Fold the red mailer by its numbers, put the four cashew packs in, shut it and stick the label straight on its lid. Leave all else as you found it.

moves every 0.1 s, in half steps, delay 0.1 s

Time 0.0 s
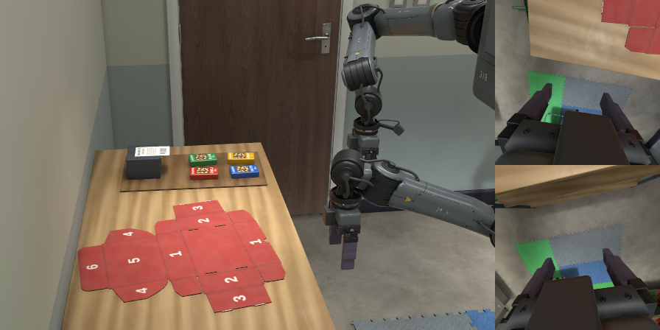C525 R580695644500600500486500599094e587604713 L555702555500600500486500599094e640671536

hold
B501497500
B504488500
B509476500
B513464500
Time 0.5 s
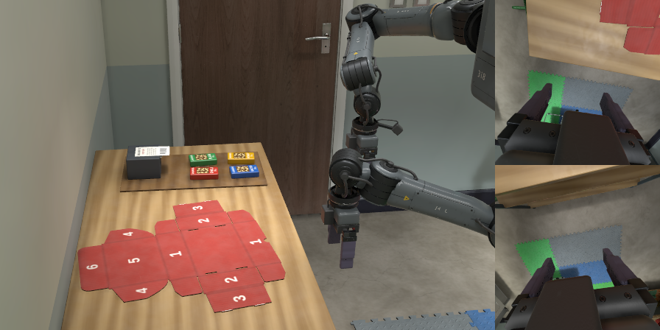C525 R578695648500600500486500599094e584604717 L552702559500600500486500599094e637671540

B516455500
B518448500
B520443500
B521441500
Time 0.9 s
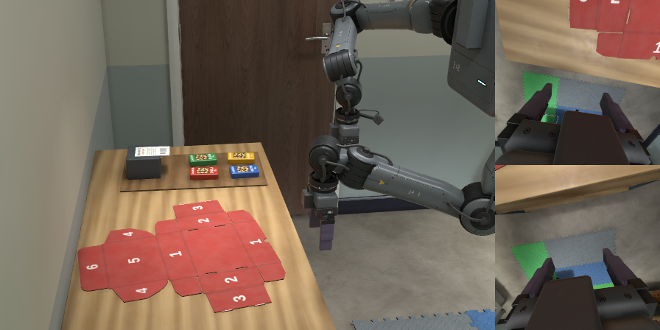C525 R567695670500600500486500599094e574604739 L541702580500600500486500599094e626671561

B521442500
B520446500
B517452500
B514459500
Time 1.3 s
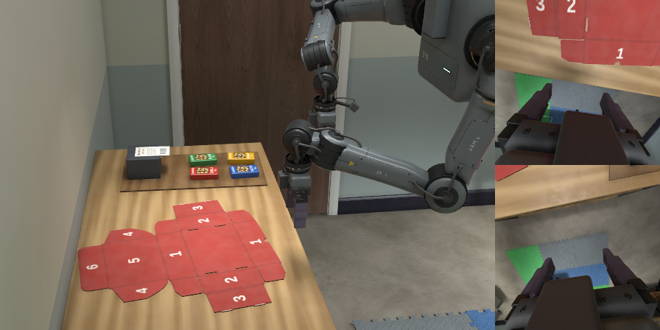C525 R554695693500600500486500599094e562604761 L529702604500600500486500599094e614671584

B511469500
B506480500
B502492500
hold
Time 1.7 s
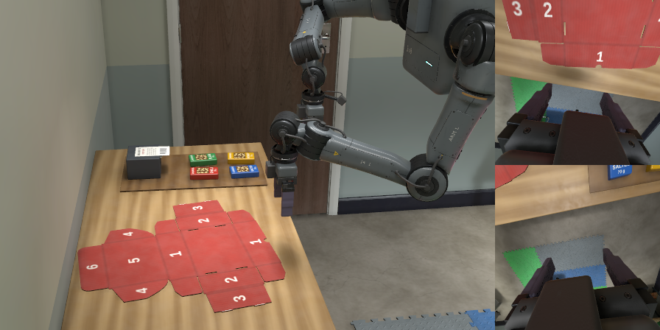C525 R550695703500600500486500599094e557604771 L524702613500600500486500599094e610671594

hold
hold
hold
hold
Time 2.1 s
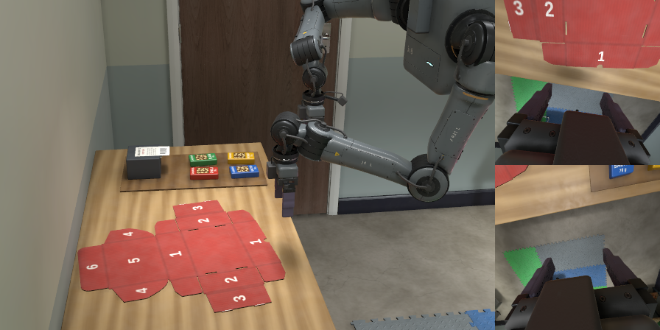C525 R550695702500600500486500599094e557604770 L525702612500600500486500599094e610671593

hold
hold
R498500498
R496502491498498502500
R491506482495496505500
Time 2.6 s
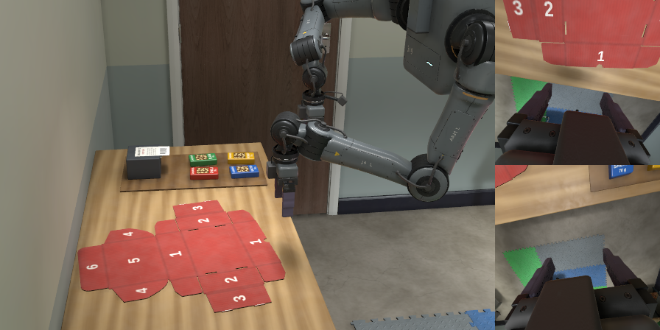C525 R550695701500600500486500599094e557604770 L525702613500600500486500599094e610671593

R485510471492496509500e499518494
R479512460492494513500e496526489
R477512451489494516500e497528485
R472512442487494518500e498532487
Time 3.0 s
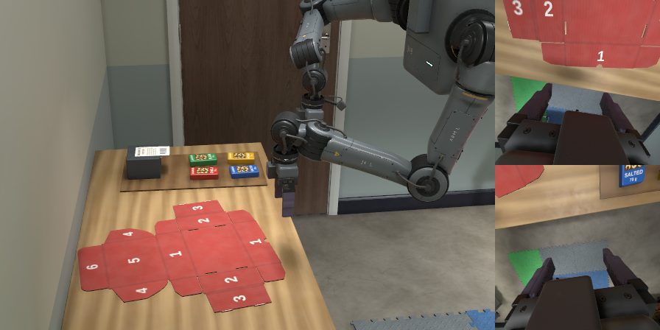C525 R546697694492600494482504598094e556609768 L525702612500600500486500599094e610671593

R469512435486494520500e499540486
R466512431485496524500e503548482
R463508426485498526500e506552481
R461504426485500528500e510556477
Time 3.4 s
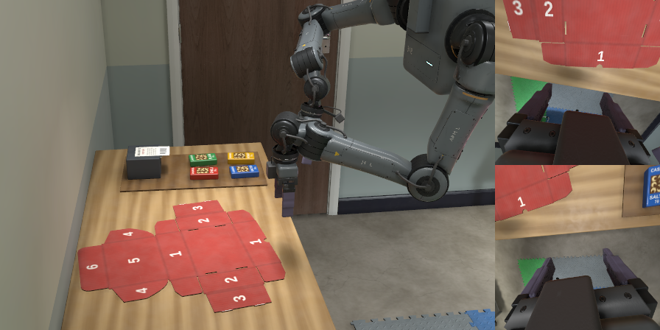C525 R539700679477596483477511597094e556619763 L525702612500600500486500599094e610671593

R449494415484500532500e513562472
R429476401486494534500e509564461
R411456396490490535500e502560454
R404444405491490535500e507558450
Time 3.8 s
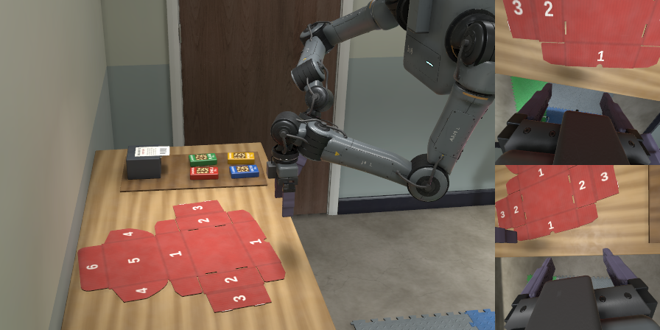C525 R526697660456586472471515594094e557632755 L525702613500600500486500599094e610671593

R403438419494494531500e511558451
R406440438499498528500e516556448
R404444456502504525500e520556447
R409454477505508519500e526556446
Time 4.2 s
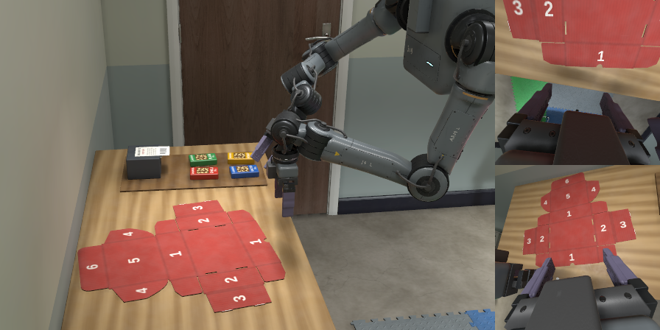C525 R505685643440573469465510593094e561645743 L525702612500600500486500599094e610671593

R413466496510510514500e528552446
R421476512513510508500e526544448
R426488525512510502500e526538450
R436502537513508496500e529534451
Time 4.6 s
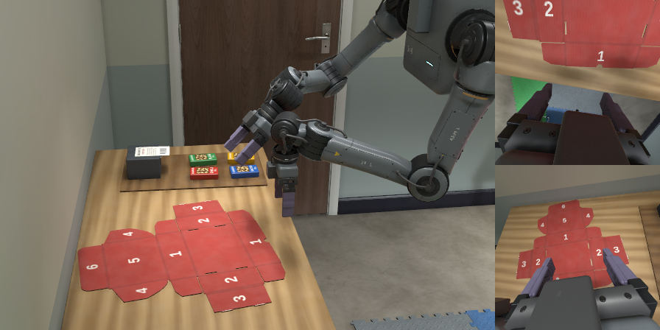C525 R486678644432570479471501596094e567656730 L525702612500600500486500599094e610671593

R450520548514508490500e531532453
R464536554513508486500e531530455
R477550557513506482500e533526455
R491560557512504478500e534522458
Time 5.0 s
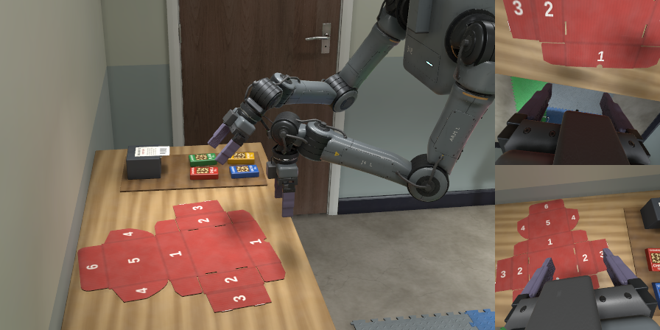C525 R476684654438578490476494597094e575663719 L525702612500600500486500599094e610671593

R504568554509502475500e534520459
R515574550507500475500e533518463
R524574545505500474500e531514465
R532572538503498474500e530512469
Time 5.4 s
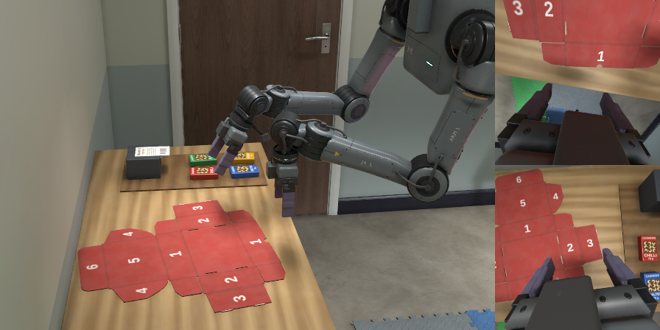C525 R478700666455589495476493597094e582667710 L525702613500600500486500599094e610671593

R537568531500498476500e527510475
R536560525500498480500e524508478
R533550520499498482500e520506481
R530542516499498486500e517504485
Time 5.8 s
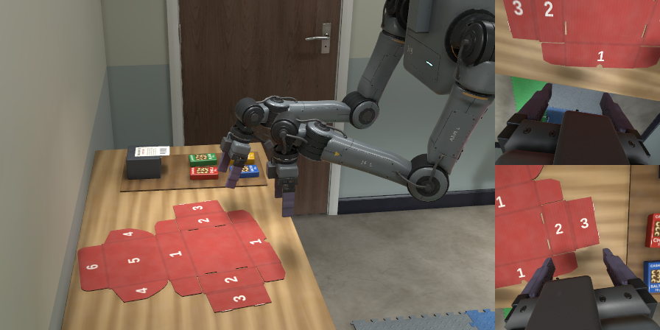C525 R486714672471596495473497596094e588669704 L525702613500600500486500599094e610671593

R523530510500498490500e512504488
R515518505499498494500e507502493
R508508501
hold
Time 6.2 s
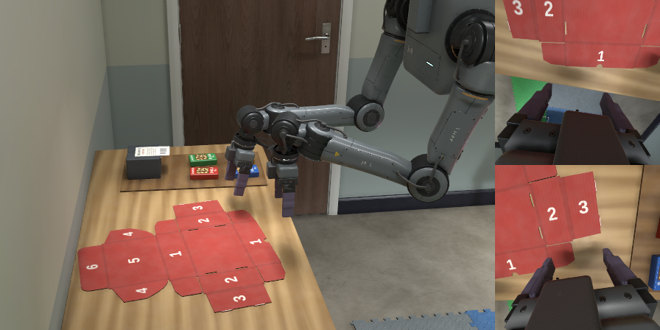C525 R491720674478597493471500596094e590670703 L525702612500600500486500599094e610671593

hold
hold
hold
R500508500500500500460 L496524465499496506460
R500514500500500500460 L491548429496492511460
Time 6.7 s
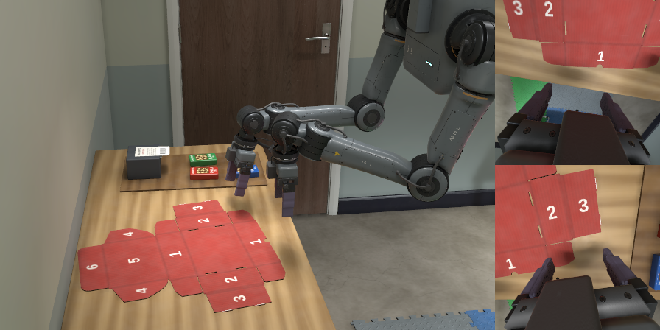C525 R490721675478597493471500596094e590670703 L524704610498600500485500599094e611671592

R500516498500500498460 L491558415495490513460
R500514498 L491556419497490516500
R498514502500500500460 L490556421497490516460
R502516500500500500460 L490556421497490516460
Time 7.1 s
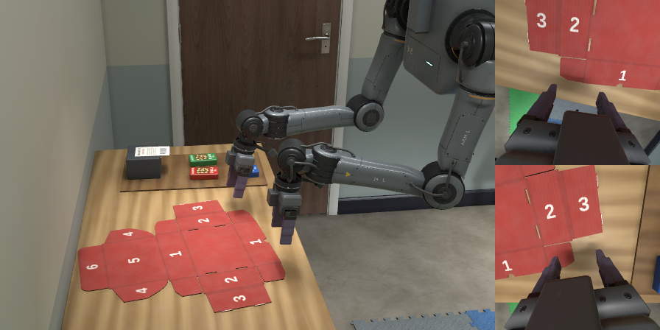C525 R491724674479598493471500596054e590670703 L522716592488599497477500597063e618673586

R500514498500500500460 L489556419497490516460
R500514500502500500460 L491552425495492513460
L494530454496494509466
L499508486499498504500
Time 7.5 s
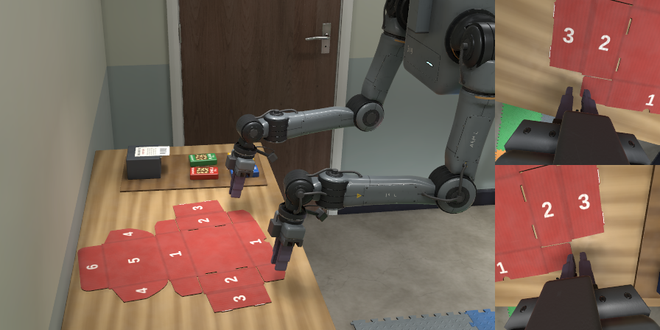C525 R491727674479598494471499596000e589670703 L520727577479597493471500596005e622673583

hold
hold
R500502498 L500502500
R500510498e501510496 L500510498e498510498
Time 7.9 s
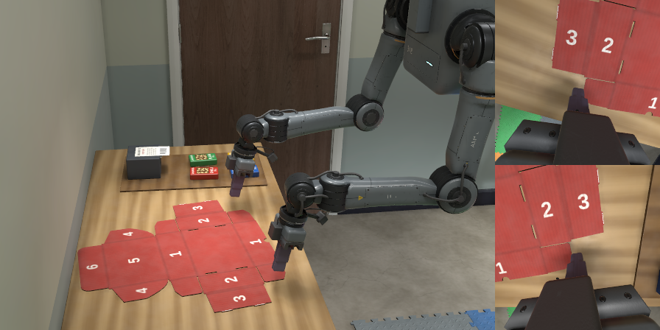C525 R491727674479598494471499596000e589670703 L520727577478597494471500596000e623673583

R500522500e501524496 L500522500e498524500
R500528500e500530500 L500528500e500530500
R500522502e500524500 L500522502e500524500
Re500510500
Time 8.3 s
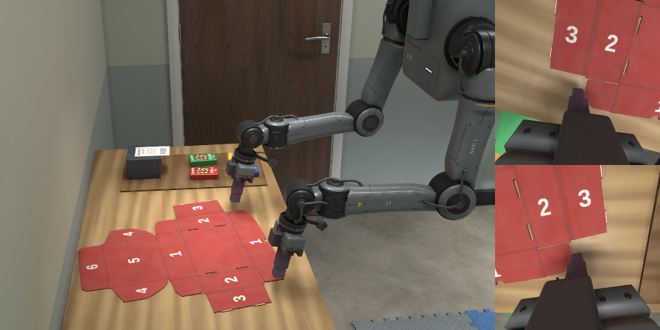C525 R491732674479598494471499596000e589675703 L520732577478597494471500596000e622678583

hold
hold
hold
hold
R500514500498500500500 L502516500
